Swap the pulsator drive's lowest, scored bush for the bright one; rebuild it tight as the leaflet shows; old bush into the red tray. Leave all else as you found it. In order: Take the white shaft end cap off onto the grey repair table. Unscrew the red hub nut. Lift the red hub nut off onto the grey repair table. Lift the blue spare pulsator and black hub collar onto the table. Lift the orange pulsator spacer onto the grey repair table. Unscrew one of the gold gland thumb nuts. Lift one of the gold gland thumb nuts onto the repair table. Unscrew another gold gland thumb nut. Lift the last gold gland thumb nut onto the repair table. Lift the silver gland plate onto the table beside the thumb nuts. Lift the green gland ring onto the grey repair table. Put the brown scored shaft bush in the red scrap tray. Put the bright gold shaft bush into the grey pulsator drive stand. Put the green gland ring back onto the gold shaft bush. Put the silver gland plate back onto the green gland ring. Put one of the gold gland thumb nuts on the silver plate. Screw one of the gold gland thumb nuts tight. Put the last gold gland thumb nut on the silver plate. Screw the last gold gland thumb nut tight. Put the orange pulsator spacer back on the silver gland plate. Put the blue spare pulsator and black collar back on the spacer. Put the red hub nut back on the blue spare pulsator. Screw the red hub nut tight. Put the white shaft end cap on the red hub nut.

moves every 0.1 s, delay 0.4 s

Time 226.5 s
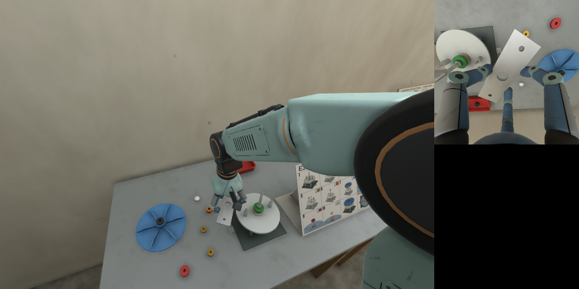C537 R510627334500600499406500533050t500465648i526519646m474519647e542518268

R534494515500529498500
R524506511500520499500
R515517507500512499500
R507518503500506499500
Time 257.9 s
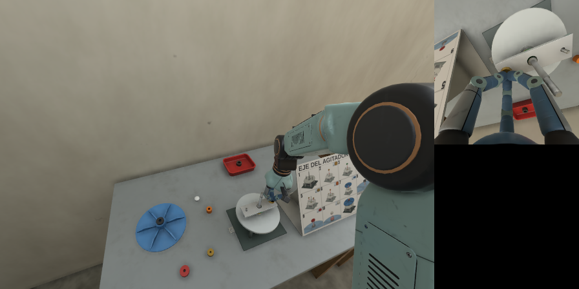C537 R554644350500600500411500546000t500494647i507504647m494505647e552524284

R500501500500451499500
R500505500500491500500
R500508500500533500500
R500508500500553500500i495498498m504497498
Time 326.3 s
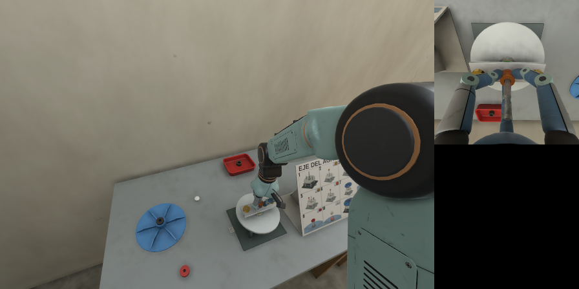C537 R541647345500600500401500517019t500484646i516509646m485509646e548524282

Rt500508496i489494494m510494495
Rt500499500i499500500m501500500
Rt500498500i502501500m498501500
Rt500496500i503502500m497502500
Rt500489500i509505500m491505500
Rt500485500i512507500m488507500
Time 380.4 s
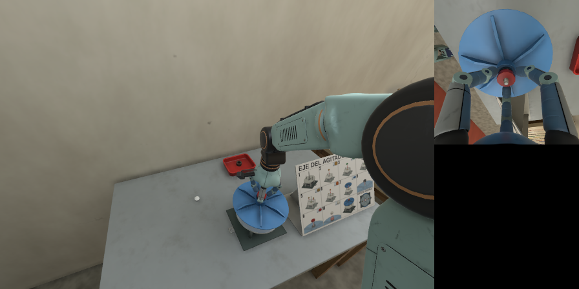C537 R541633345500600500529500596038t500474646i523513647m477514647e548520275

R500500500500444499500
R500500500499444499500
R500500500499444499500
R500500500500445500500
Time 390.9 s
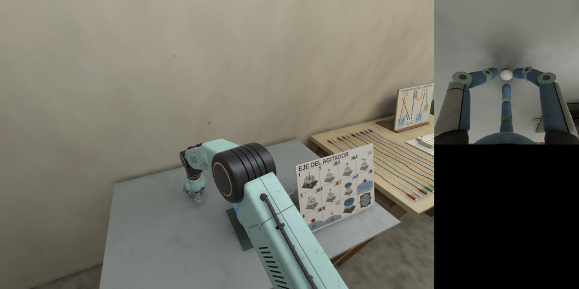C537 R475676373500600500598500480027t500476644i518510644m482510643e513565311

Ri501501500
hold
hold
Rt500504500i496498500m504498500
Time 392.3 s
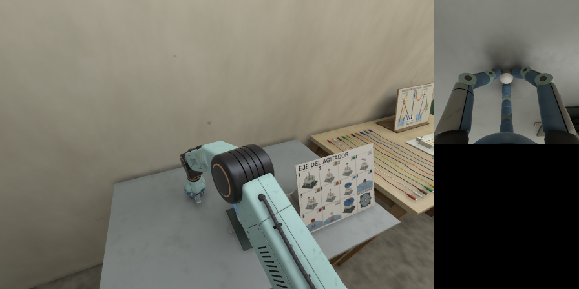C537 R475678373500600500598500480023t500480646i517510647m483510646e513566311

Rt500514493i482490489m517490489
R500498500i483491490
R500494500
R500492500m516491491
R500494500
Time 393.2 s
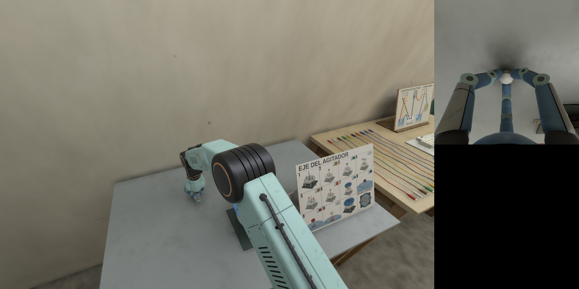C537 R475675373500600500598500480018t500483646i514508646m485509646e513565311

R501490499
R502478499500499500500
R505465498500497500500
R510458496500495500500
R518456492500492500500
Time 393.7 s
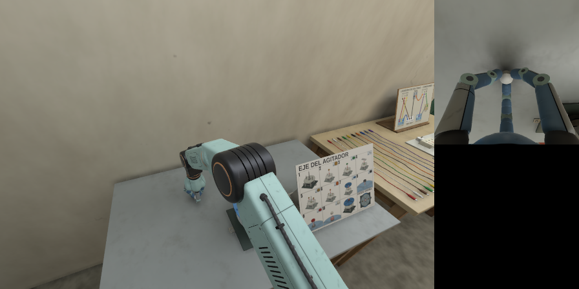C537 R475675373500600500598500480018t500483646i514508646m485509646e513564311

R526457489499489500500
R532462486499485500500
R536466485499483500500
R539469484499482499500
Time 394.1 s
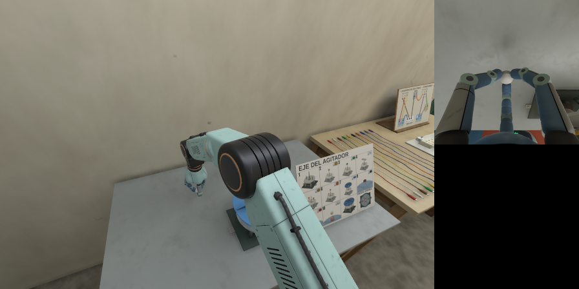C537 R479659371500600501599500486018t500483646i514508646m485509646e516555307

R540470483500482499500
R540470483500482499500
R540470483499481499500
R539471484499482499500
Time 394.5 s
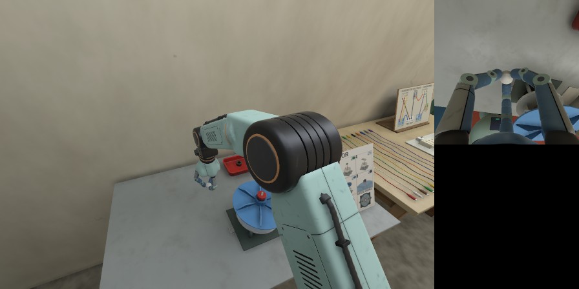C537 R493643365499600500600501508018t500483646i514508646m485509646e526540298

R540470484499482499500
R540470483499482499500
R539471483499482499500
R538472484499482499500
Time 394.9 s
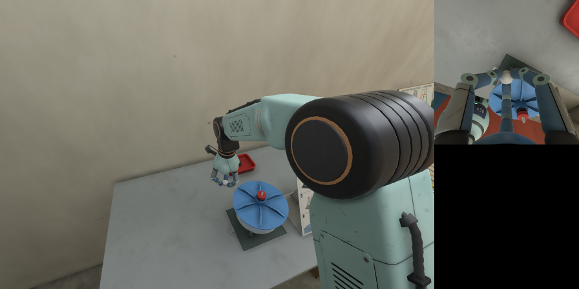C537 R510630358500600501594500535018t500483646i514508646m485509646e536528287

R535474486499483499500
R530483488499486499500
R524493490499489499500
R515508494500493499500
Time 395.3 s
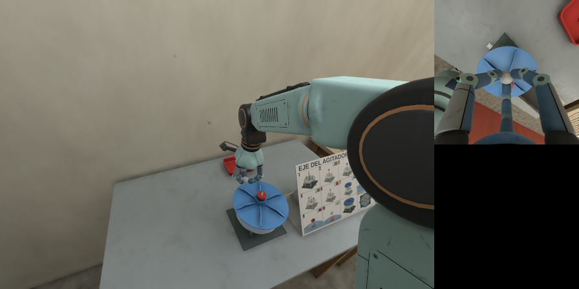C537 R527617351499600501581500559018t500483646i514508646m485509646e544520275

R509519497500496500500
R504519499
R501513500
R500507500
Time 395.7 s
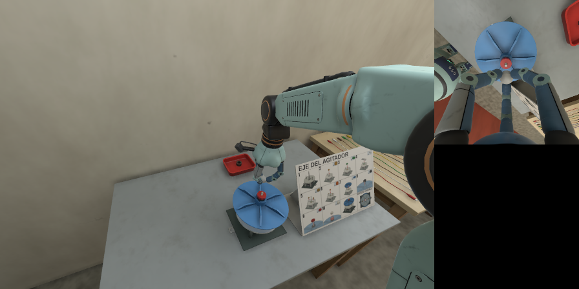C537 R539611346500600500568500573018t500483646i514508646m485509646e549516266

R500503500
R500501500
hold
hold
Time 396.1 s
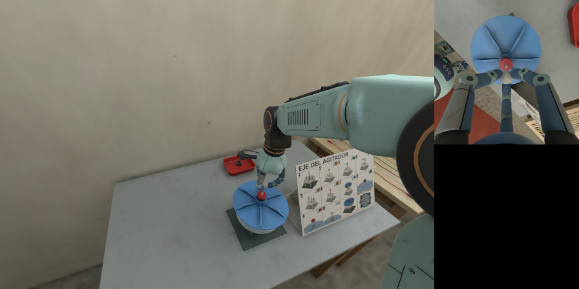C537 R541618345500600500566500575018t500483646i514508646m485509646e549517268

hold
R500508500
R500516500
R499518500
R499515500
R500511500
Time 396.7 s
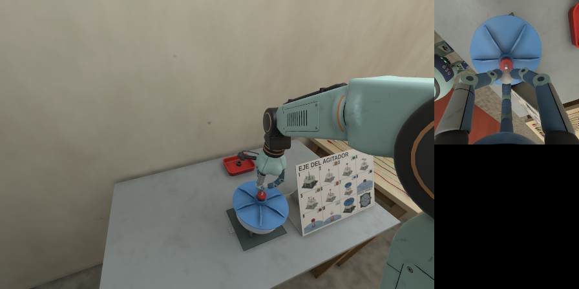C537 R541619345500600500566500575018t500483646i514508646m485509646e549517268

R500507500
R500504500
hold
hold
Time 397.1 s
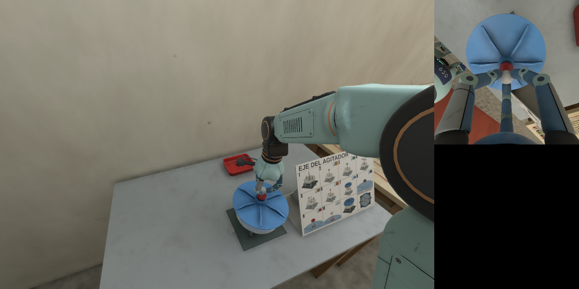C537 R540626345500600500566500575018t500483646i514508646m485509646e549518271

hold
R500502500t500520489i475486483m524485483
R500504500t500528482i467481472m533480472
R500505500i466481471m534480471
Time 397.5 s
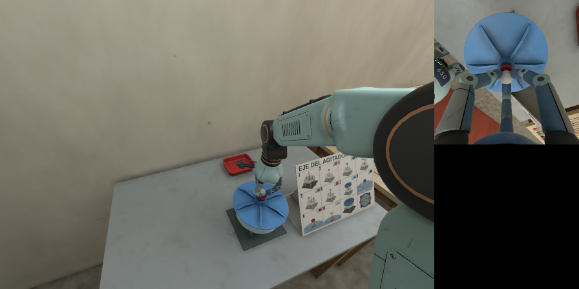C537 R541628345500600500566500575018t500483646i514508646m485509646e548518272

R500504500t500528482
R500505500i467481472
R500506500
hold
hold
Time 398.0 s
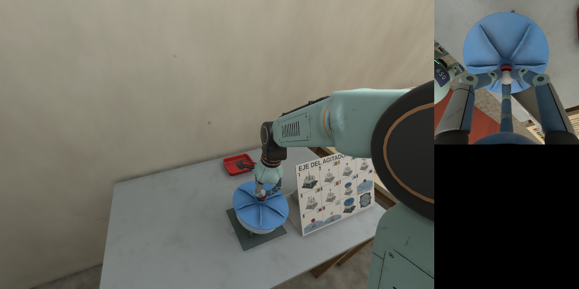C537 R541629345500600500566500575017t500484645i514508645m485508645e548519273

R500501500
R500500500
R500498500
R500497500
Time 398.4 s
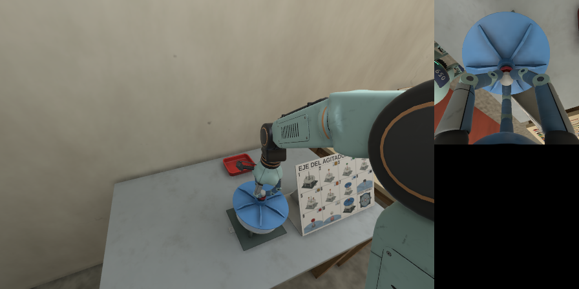C537 R540630345500600500566500575016t500485645i513507645m485509645e548519273

R500497500
hold
R500497500
hold
Rt500520488i473486481m527483480
R500498500t500507497i490495495m510494495
R500499500t500499500i501500500m499500500
R500500500t500497500i502501500m498501500
R500500500t500496500i504502500m497502500
Rt500482501i516509500m485508500
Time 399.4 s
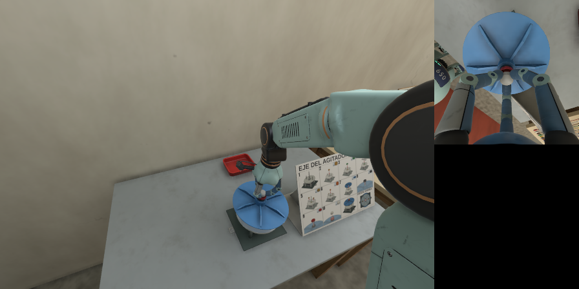C537 R541630345500600500566500575016t500484645i514507645m485509645e548519273

R500498500t500469501i527515500m473515500
R500489500t500471501i526515500m474515500
R500479499m484510500
R501470493i508505500m493504500
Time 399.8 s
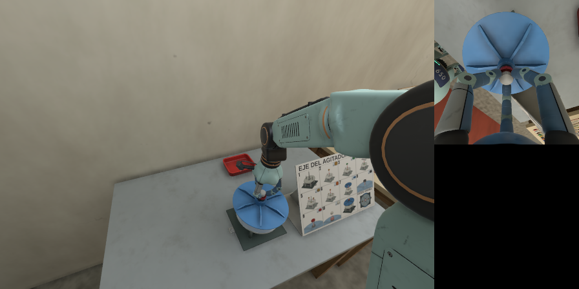C537 R541629345500600500566500575023t500481645i516509646m482510646e548519273

R502465485
R503470471
R504478459
R505485455
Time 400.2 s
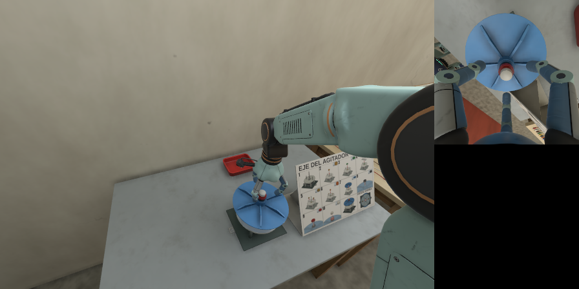C537 R541625345500600500566500575084t500449647i543524646m456525647e549518270

R505488455
R504490461
R503492468
R502495478
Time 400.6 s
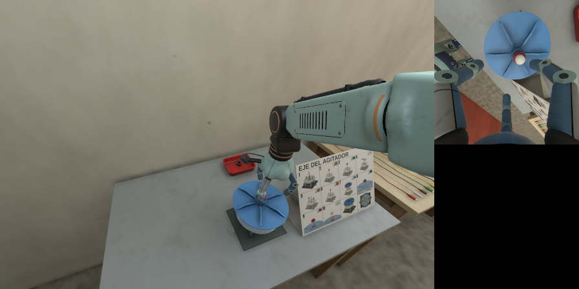C537 R542612334500600501566500575089t500447647i546526647m454526647e550513254

R502497486
R501498493
hold
hold
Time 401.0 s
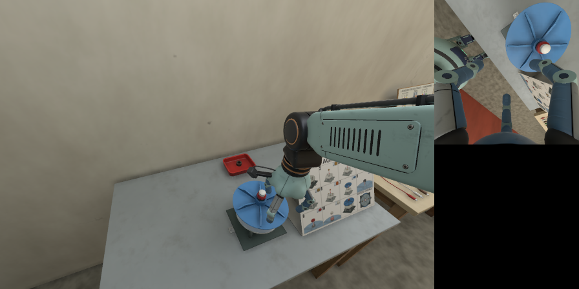C537 R544607317500600501566500575089t500447647i546526647m454526647e552511237

hold
hold
hold
hold
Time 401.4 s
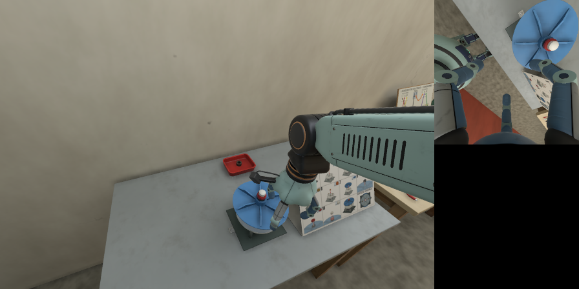C537 R544606313500600500566500575089t500447647i546526647m454526647e552511232

hold
hold
hold
hold
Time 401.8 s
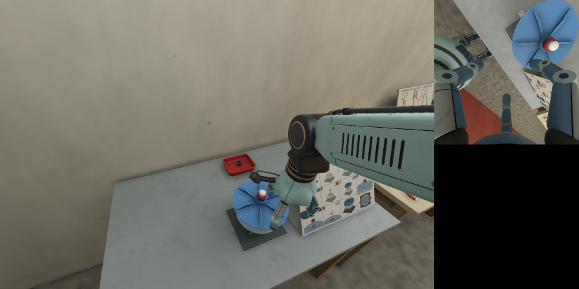C537 R544606313500600500566500575089t500447647i546526647m454526647e552511233

hold
hold
hold
hold
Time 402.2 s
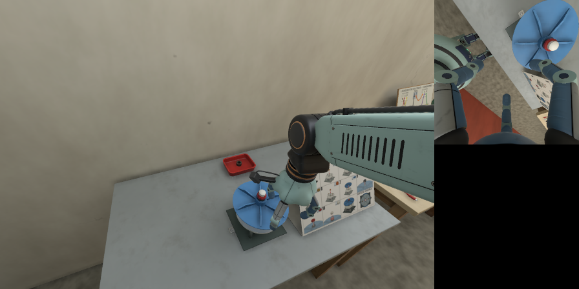C537 R544606313500600500566500575089t500447647i546526647m454526647e552511233

done
